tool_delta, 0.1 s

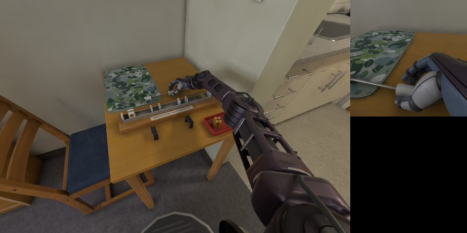R -19 440 592, -67 73 -15, -31 -9 95, 29, tips 13 18 105, 20 58 106, 5 60 106, -8 34 55, -18 33 50. Base. Head -15 47. Camera 1209, 0 73 68, 100 0 0

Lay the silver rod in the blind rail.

R497500502500500500490t499505500i500493500m500494500r500500500l500500500 B500500500
